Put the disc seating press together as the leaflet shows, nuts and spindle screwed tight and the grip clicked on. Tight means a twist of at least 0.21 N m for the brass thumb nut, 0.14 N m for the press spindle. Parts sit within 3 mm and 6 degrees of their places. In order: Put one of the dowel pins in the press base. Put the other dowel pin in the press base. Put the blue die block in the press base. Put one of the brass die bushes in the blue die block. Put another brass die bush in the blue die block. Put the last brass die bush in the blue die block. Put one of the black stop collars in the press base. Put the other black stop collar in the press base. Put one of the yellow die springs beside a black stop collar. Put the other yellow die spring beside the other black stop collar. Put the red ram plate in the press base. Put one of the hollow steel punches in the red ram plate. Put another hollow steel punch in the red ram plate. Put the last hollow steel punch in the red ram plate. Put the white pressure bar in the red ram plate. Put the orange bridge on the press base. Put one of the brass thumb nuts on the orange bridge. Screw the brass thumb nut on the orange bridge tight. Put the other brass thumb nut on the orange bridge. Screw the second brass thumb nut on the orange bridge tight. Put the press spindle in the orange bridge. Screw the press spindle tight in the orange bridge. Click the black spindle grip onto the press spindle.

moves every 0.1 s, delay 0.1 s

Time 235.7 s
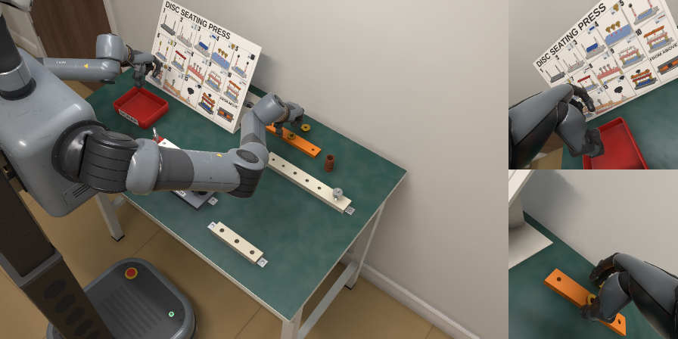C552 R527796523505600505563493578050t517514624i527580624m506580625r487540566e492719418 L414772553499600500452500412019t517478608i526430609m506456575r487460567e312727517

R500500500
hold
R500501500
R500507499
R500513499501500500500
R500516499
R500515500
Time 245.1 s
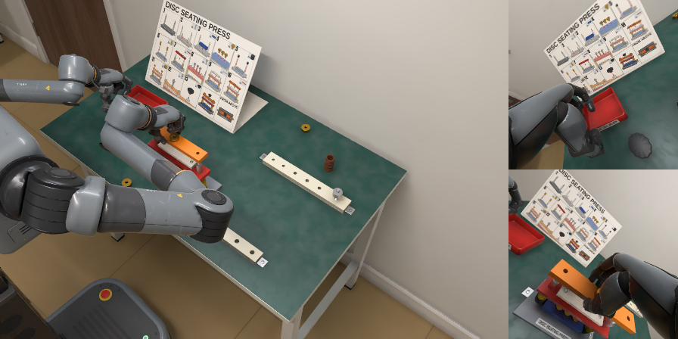C552 R441758481509600502562493578031t516526624i526573624m506573624r486542557e476715387 L393772531499600500452500412019t517478608i526430609m506456575r487460567e292727495

hold
hold
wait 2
R500499500500501501500
hold
R500499500501501501500
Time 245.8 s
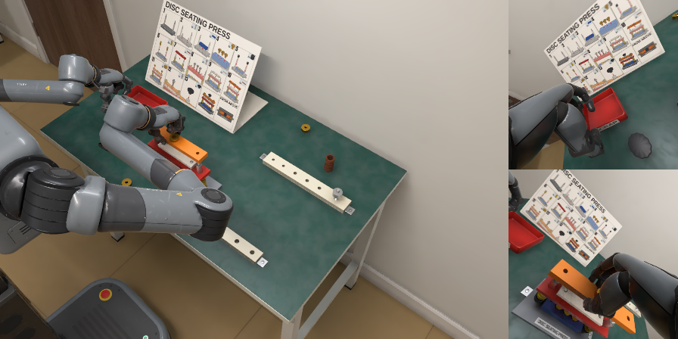C552 R441759482509600502562493578031t516526624i526573624m506573624r486542557e475715388 L393772531499600500452500412019t517478608i526430609m506456575r487460567e292727495

hold
R500501499
R500503499
R500503500
hold
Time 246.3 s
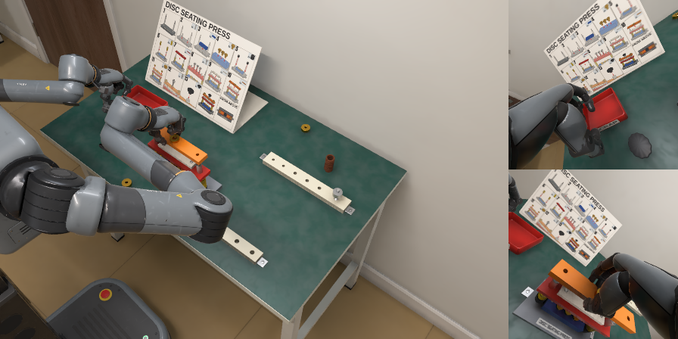C552 R441760481509600503563493577031t516526624i526573624m506573624r486542557e475716387 L393772531499600500452500412019t517478608i526430609m506456575r487460567e292727495

R499500500
hold
hold
hold
R500504500
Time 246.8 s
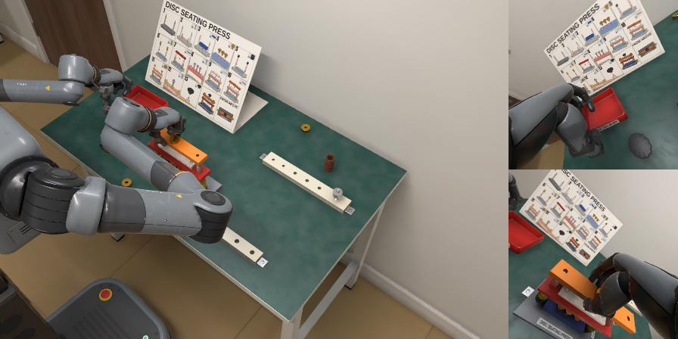C552 R441760482509600503563492577031t516526624i526573624m506573624r486542557e475716387 L393772531499600500452500412019t517478608i526430609m506456575r487460567e292727495

R499510500500501499500
R499512499
R499511499t504523493m500488496
R500508500
R500504500
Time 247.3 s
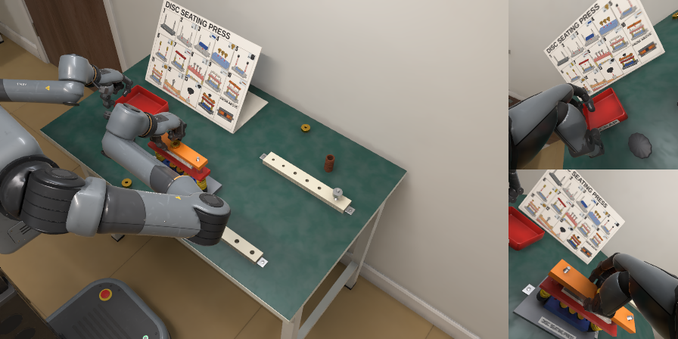C552 R441766482510600503564492577031t516526624i526573624m506573624r486542557e474719387 L393772531499600500452500412019t517478608i526430609m506456575r487460567e292727495

R500502499
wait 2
R500502500t501512497i500495499m500494498
Rt500499500i500499500m500499500
Ri500501500m500501500
Rt500499500i500501500m500501500
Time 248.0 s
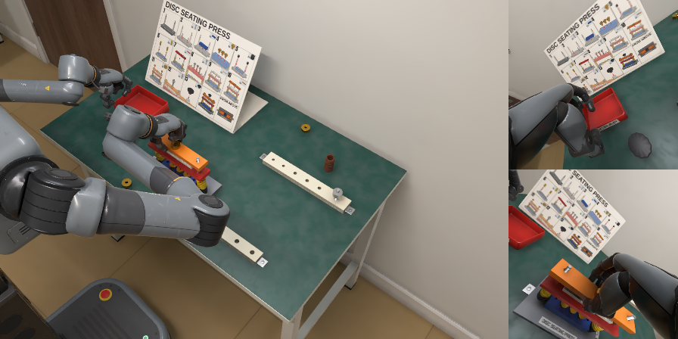C552 R441767482510600503564492577033t516525624i526574624m506574625r486542557e474719387 L393772531499600500452500412019t517478608i526430609m506456575r487460567e292727495

Rt500498500i500502500m500502500
Rt500498500i500503500m500503500
Rt500489500i501508500m500507500r500499504
Rt500490500i501506500m500505500r500499505
Ri500502500m500502500r500499505
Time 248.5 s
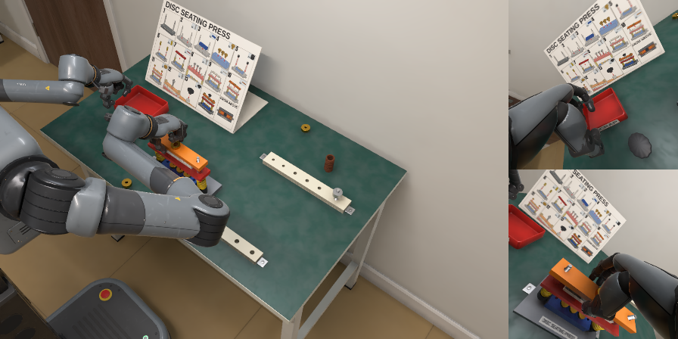C552 R441767482510600502564492577049t516516624i527582624m506581625r487541560e474719387 L393772531499600500452500412019t517478608i526430609m506456575r487460567e292727495

Ri500498500m500499500r500499505
Ri500498500r500499505
Rt501500500
hold
hold
R500494500 L498493502
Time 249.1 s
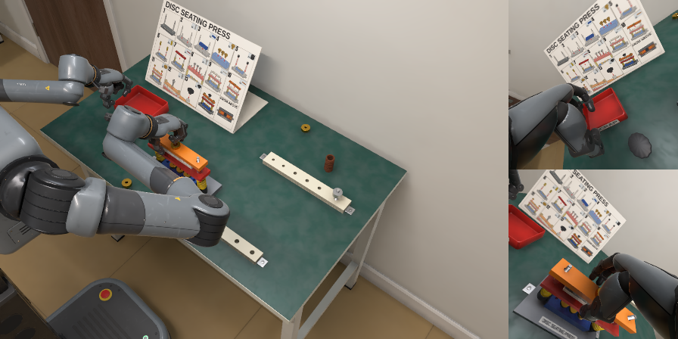C552 R441767482510600503564492577051t517513624i527580624m506580625r487540566e474719387 L393772531499600500452500412019t517478608i526430609m506456575r487460567e292727495

R499488499e504493502 L495485504
R499480499 L489480510
R500474500 L482478518
R500470501 L475476525
R500471500 L469477530
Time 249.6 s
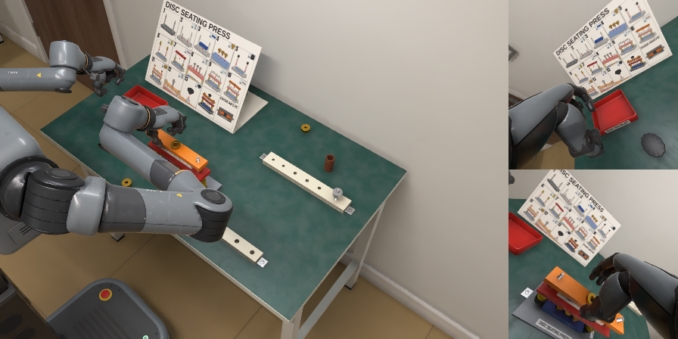C552 R441756482509600503564492577051t517513624i527580624m506580625r487540566e476715388 L386762539499600500452500412019t517478608i526430609m506456575r487460567e285719496

R499478500 L466479533
R499486500 L465480534
R500493500 L465483535
R501496500 L466487535
L468493532e489488493
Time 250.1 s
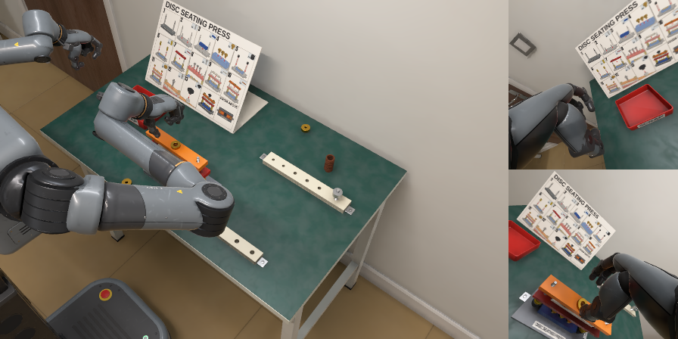C552 R440749482509600503564492577051t517513624i527580624m506580625r487540566e476713390 L368753555500600500452500412019t517478608i526430609m506456575r487460567e276709493

L472499528e492490495
L478506522
L484511516
L491512509
L497510503
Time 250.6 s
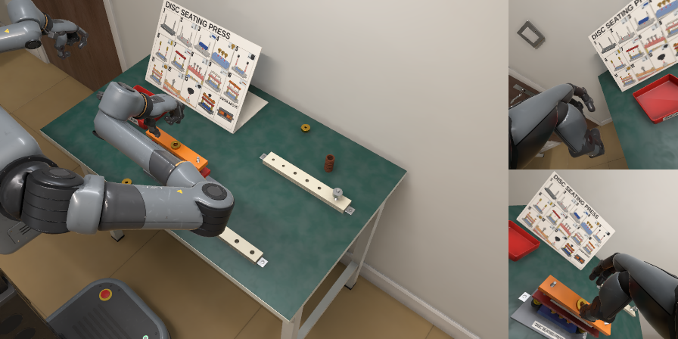C552 R441749482510600503564492577051t517513624i527580624m506580625r487540566e476713390 L355755567499600500452499412019t517478608i526430609m506456575r487460567e272706490

L499506501
L500503500
hold
hold
hold
B503500500
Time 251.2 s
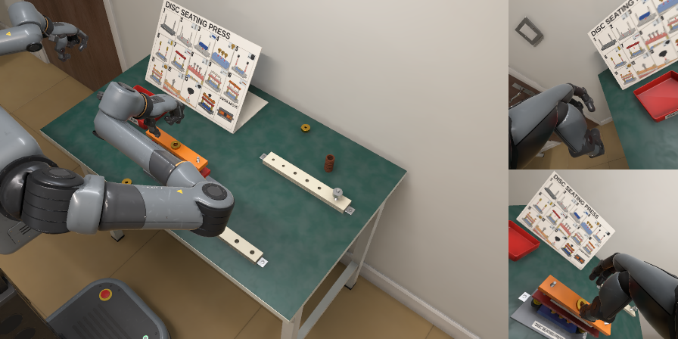C552 R441749482510600503564492577051t517513624i527580624m506580625r487540566e476713390 L355757567499600500452500412019t517478608i526430609m506456575r487460567e272707489

B513500500
B528500500
B541500500
B551500500
B557500500
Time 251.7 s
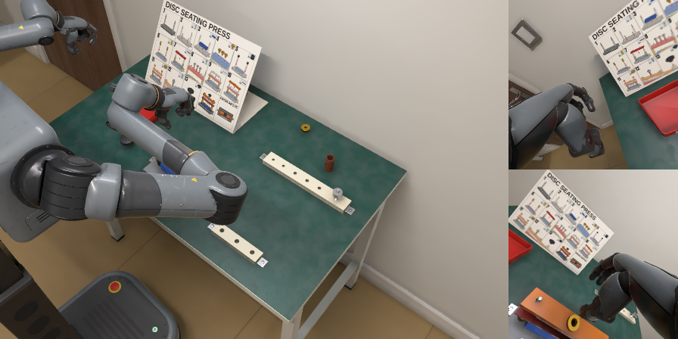C552 R449748491510599503564492577051t517513624i527580624m506580625r487540566e484713397 L364757577500600500452500412019t517478608i526430609m506456575r487460567e280707497

B560500500
B557500500
B551500500
L499499499500500499500 B541500500
B529500500
